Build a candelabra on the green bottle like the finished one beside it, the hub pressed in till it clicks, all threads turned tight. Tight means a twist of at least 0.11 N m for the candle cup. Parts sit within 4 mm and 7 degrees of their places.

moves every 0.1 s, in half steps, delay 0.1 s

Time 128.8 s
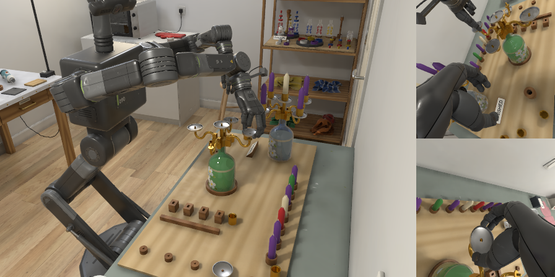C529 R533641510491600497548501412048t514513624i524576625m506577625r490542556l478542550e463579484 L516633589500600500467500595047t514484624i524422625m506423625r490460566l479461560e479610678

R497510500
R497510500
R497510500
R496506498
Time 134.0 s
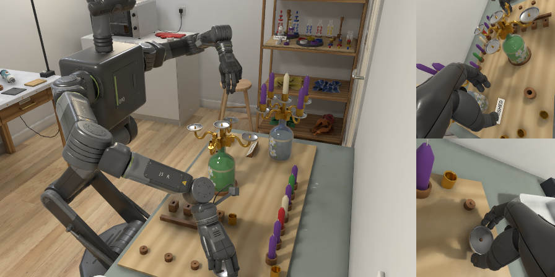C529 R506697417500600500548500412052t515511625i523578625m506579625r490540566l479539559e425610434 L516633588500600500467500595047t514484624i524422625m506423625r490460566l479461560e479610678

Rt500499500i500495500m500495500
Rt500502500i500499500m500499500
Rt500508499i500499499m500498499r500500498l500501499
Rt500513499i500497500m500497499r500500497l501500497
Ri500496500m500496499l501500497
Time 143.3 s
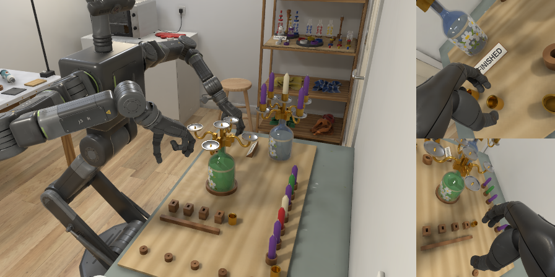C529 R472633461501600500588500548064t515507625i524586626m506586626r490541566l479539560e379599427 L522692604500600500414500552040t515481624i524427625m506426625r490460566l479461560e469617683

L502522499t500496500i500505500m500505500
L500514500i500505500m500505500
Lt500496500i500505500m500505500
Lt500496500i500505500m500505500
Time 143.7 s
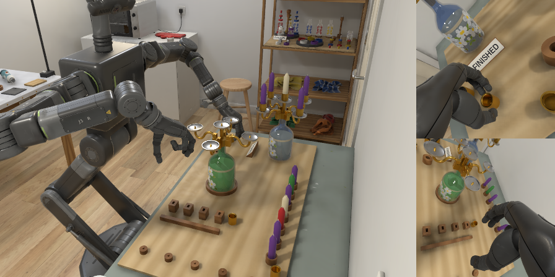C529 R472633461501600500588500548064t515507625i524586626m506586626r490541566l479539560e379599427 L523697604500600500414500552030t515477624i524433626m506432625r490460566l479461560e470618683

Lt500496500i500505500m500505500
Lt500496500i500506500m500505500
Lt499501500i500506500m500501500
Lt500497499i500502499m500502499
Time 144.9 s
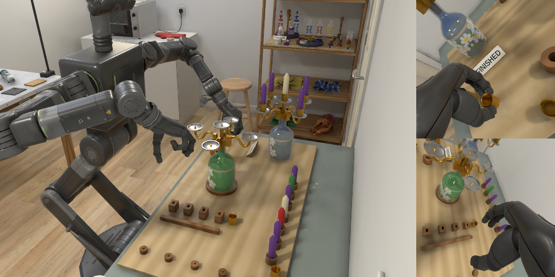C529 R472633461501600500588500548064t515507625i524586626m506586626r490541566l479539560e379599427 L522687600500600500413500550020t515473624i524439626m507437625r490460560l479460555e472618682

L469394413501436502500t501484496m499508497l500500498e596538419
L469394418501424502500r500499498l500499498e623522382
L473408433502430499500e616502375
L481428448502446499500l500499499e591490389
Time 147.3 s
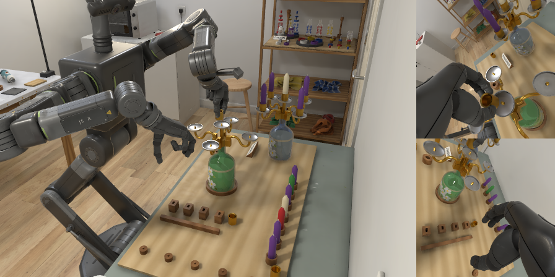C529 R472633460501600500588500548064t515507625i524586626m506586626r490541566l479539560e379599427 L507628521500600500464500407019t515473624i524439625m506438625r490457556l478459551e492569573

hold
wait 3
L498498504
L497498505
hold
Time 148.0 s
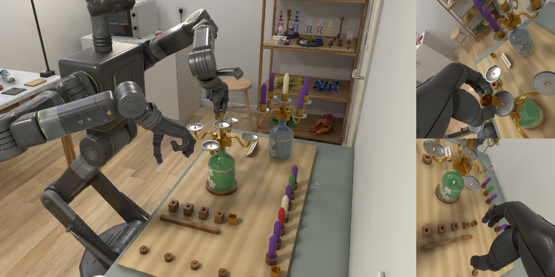C529 R472634460500600500588500548064t515507625i524586626m506586626r490541566l479539560e379599427 L507628521500600500464500407019t515473624i524439625m506438625r490457556l478459551e492569574

hold
L498496504
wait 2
L501500502
L504504499
L506506498
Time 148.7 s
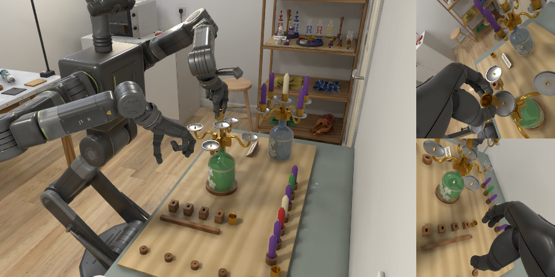C529 R472634460500600500588500548064t515507625i524586626m506586626r490541566l479539560e379599427 L507628521500600500464500407019t515473624i524439625m506438625r490457556l478459551e492569573

L506506498502500499500
L506504498
L506504498
L504504499
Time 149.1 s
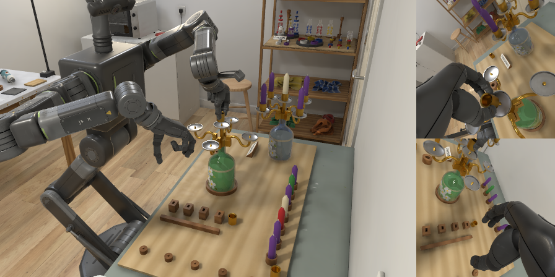C529 R473634460500600500588500548064t515507625i524586626m506586626r490541566l479539560e379599427 L508630520500600501464501407019t515473624i524439625m506438625r490457556l478459551e492571572

L501504502t500485496
L500504503
L500506503
L500508503
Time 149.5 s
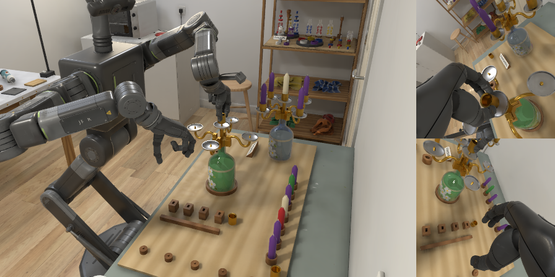C529 R473634460500600500588500548064t515507625i524586626m506586626r490541566l479539560e379599427 L509631519500600501464501407019t515473624i524439625m506437625r490457556l478459551e492571572

L498508504e507514499
L498504504e506512498
hold
hold
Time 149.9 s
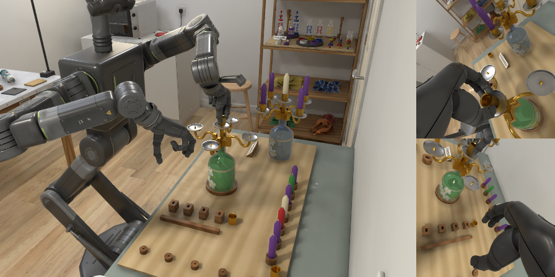C529 R473634460500600500588500548064t515507625i524586626m506586626r490541566l479539560e379599427 L509633519500600501464501407019t515473624i524439625m506438625r490457556l478459551e493573572

L498498504500518500500e507506505
L497498503501542502500t501483495i499509497e516512515
L498498501500568500500
L497498500500586500500e513478542
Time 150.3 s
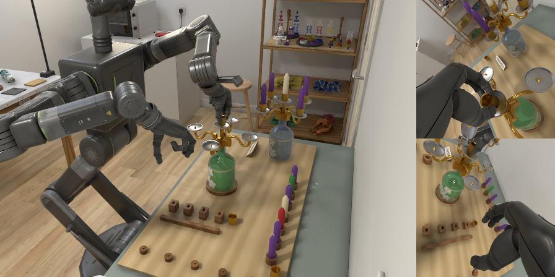C529 R472634460500600500588500548064t515507625i524586626m506586626r490541566l479539560e379599427 L509633519500600501452501412019t515473624i524439626m506438625r490457556l478459551e495574574

L496498501499604498500t500483495i498509497m500508497e504450560
L496498501500614500500
L496498501500618500500
L495498504501620502500
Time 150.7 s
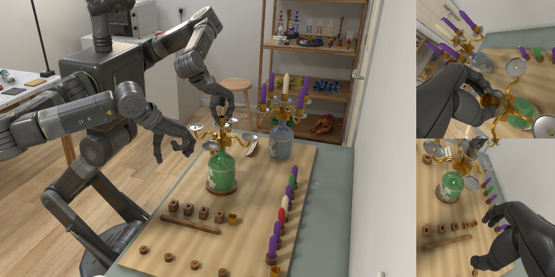C529 R472634460501600500588500548064t515507625i524586626m506586626r490541566l479539560e379599427 L509633519501600501405501470019t515472624i524439625m506437626r490457556l478459551e499567590

L495498504498620501500
L495500504498622501500e533532611
L494500505498620501500
L495498507500616500500
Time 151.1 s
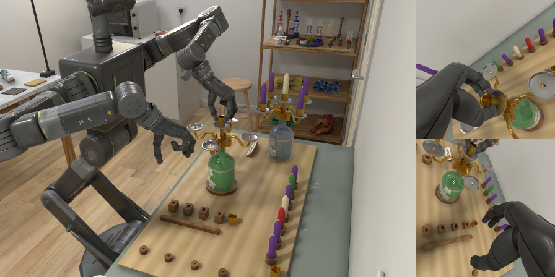C529 R473634460500600500588500548064t515507625i524586626m506586626r490541566l479539560e379599427 L508633519501600500413501550019t515472624i524439626m506437626r490457556l478459551e505573611

L497498505498606501500
L498500504498596501500m500510496e514548549
L501500504498590501500
L500498506498588501500
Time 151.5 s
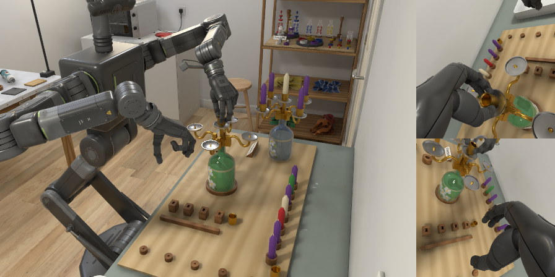C529 R473634460500600500588500548064t515507625i524586626m506586626r490541566l479539560e379599427 L508633519502600500467501594019t514472624i524439625m506437626r490457556l478459551e508582622

L500500506500590503500
L500500506501594502500
L500500506501598502500
L502500506500604503500
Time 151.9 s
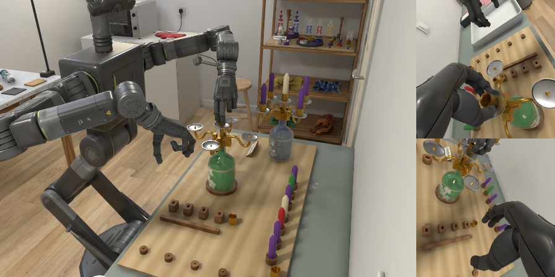C529 R472634460500600500588500548064t515507625i524586626m506586626r490541566l479539560e379599427 L508633519502600499529500596019t514472624i524439625m506437626r490457556l478459551e511594618

L502500506500612503500
L501500504501618502500t502484495
L501500504500622500500e485502376
L501500504500616500500
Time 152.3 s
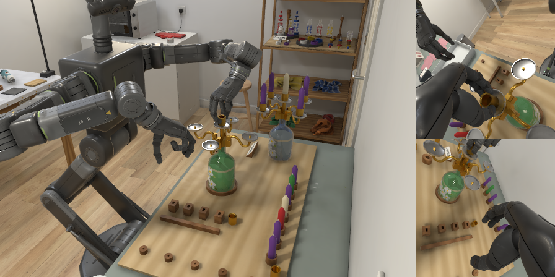C529 R472634460500600500588500548064t515507625i524586626m506586626r490541566l479539560e379599427 L508633520499600499587501549019t515472624i524439625m506437626r490457556l478459551e510600598

L501498504500596500500e471478400
L501498504502578499500e470472423
L501498504500568497500e470458436
L500500503500566497500e464434441
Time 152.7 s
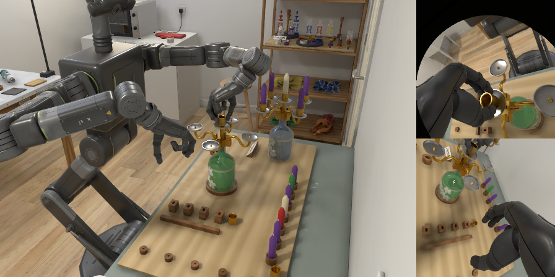C529 R472634460501600500588500548064t515507625i524586626m506586626r490541566l479539560e379599427 L508633520498600499599502487019t515472624i524439625m506437626r490457556l478459551e505595582

L500500503500564500500e450414443
L498500504500564500500e441412438
Re500494500 L500498503500562500500e435428437
L500498503499546498500e449450454
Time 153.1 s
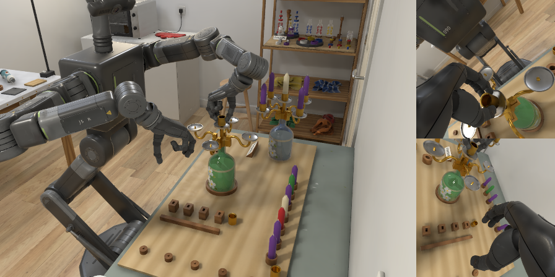C529 R473634460500600500588500548064t515507625i524586626m506586626r490541566l479539560e379599427 L508633520498600500584501446019t516473624i524439625m506438625r490457556l478459551e495579570

hold
hold
hold
hold
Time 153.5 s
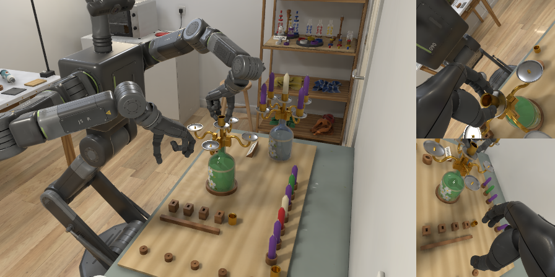C529 R472634460500600500588500548064t515507625i524586626m506586626r490541566l479539560e379598427 L508633520499600500575501434019t516473624i524439625m506438625r490457556l478459551e492576568

L498498504502498499500t500488497i499506498m500505498
L498498504500496500500t500497500i500501500m500501500
L498500504500492500500t500501500i500499500m500499500
L500500503500482500500t500501500i500498500m500499500e514514509
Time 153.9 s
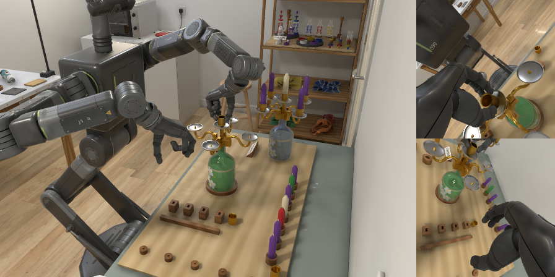C529 R472634460500600500588500548064t515507625i524586626m506586626r490541566l479539560e379598427 L508633520499600500577501436022t516474624i524438626m506437626r490457556l478459551e492576568

L500500503500448500500t500502500i500498500m500498500e536526538
L500500503500412500500t500502500i500497500m500497500e556532571
L501500504500390500500t500506500i500491500m500492500r500501502l500501501e565536602
L498498504500384500500t500505500i500491500r500503503l501503503e564542616
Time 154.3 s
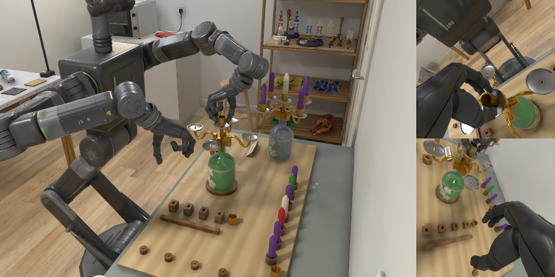C529 R473634460501600500588500548064t515507625i524586626m506586626r490541566l479539560e379598427 L509633520499600500598501481029t515477624i524434626m506433626r490457556l478459551e501581580

R498498504 L497496503500384500500t500502500i500494500r500502506l500502505e555548622
L497494503500384500500t500499500r500501504
L498496501499384498500l500500502
L498496501499384498500r500500502l501500502
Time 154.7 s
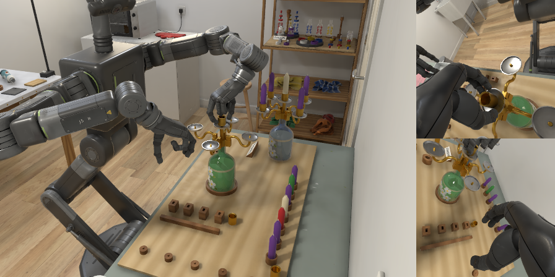C529 R473634460500600500588500548064t515507625i524586626m506586626r490541566l479539560e379599427 L509633520500600501582500557036t515479624i524428626m506428626r490460562l478461556e509586604

L496498501499384498500
L497498503498386501500r500500502e475428572
L497498503497396500500r500500502l500500502
L498498501497404500500r500500502
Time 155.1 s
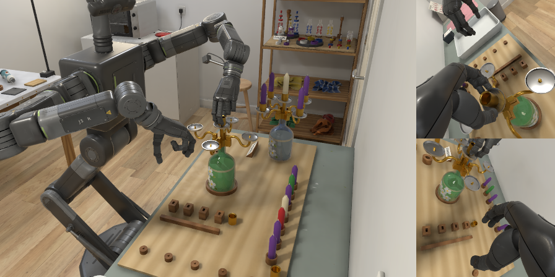C529 R473634460500600500588500548064t515507625i524586626m506586626r490541566l479539560e379599427 L509633520500600501519499598036t515479624i524428626m506428626r490460564l479461558e505573619

L496498501497410500500r500500502e430376481
L496498501498414501500
L497496500500414500500e374354410
L498498501500412500500
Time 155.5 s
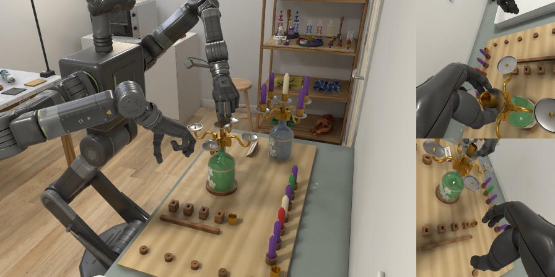C529 R473634460500600500588500548064t515507625i524586626m506586626r490541566l479539560e379599427 L508633519500600500468500595036t515479624i524428626m506428626r490460566l478461559e494555615

L500496503500408500500
L501496504500400500500e365446384
L503496503500392500500e425486417
L504498502499386498500e484514442
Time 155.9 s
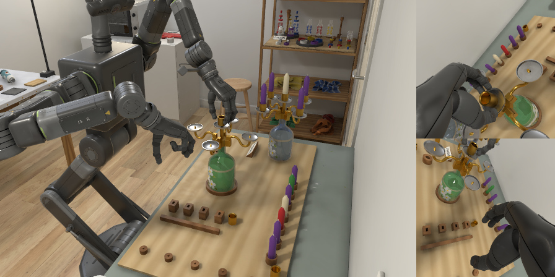C529 R472634460501600500588500548064t515507625i524586626m506586626r490541566l479539560e379598427 L508633519500600500412499548036t515479624i524428626m506428626r490460566l478461559e463535588

L504498502499386498500e527532452
L503500500499386498500e553550454
L500500500498384501500e567564452
L497502500498384501500e577582451
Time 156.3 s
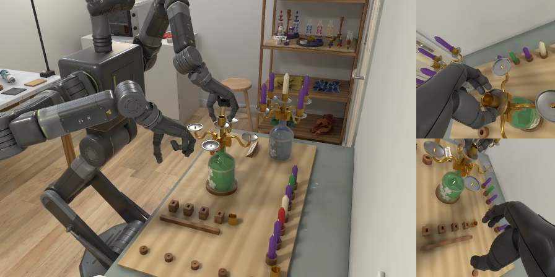C529 R472634461500600500588500548064t515507625i524586626m506586626r490541566l479539560e379599427 L509633519501600499404501472036t515479624i524428626m506428626r490460566l478461559e471543579

L498500501500384503500e581594453
L500500503500384503500e580606454
L501500504500384503500e574614460
L500502506500392503500e562610470
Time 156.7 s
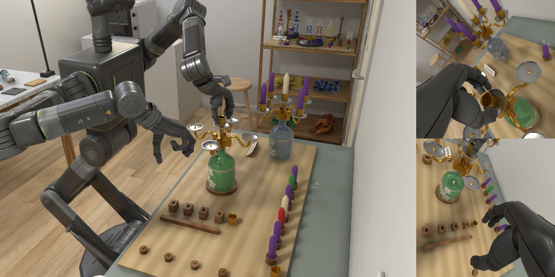C529 R472633460501600500588500548064t515507625i524586626m506586626r490541566l479539560e379598427 L509633519501600499443500418036t515479624i524428626m506428626r490460566l478461559e482556573

L501502507500410503500
L499500508500428503500e509540477
L497500505501438502500e476502473
L495498504500452500500e465484469
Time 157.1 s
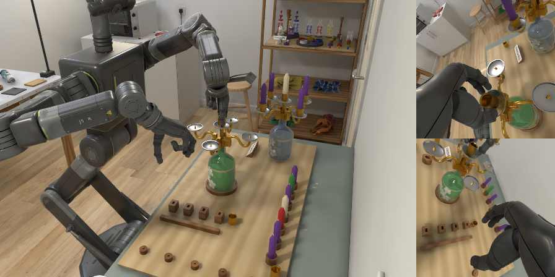C529 R473634460500600500588500548064t515507625i524586626m506586626r490541566l479539560e379598427 L509633520500600501504501400036t515479624i524428626m506428626r490460566l478461559e488571567

hold
L500498503498492501500
hold
hold
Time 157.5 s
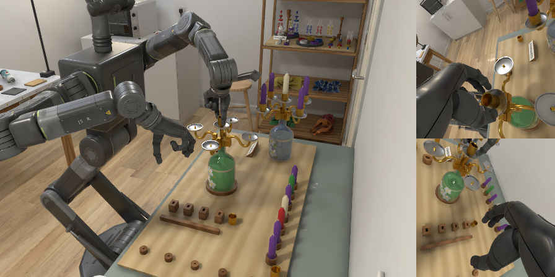C529 R472634460501600500588500548064t515507625i524586626m506586626r490541566l479539560e379599427 L509633520500600500516500401036t515479624i524428626m506428626r490460566l478461559e486570565

hold
hold
L498498501499502498500t500495500i500506500m501506500
L500498503499504498500
L498496504499506498500t499495500i500506500m500506500
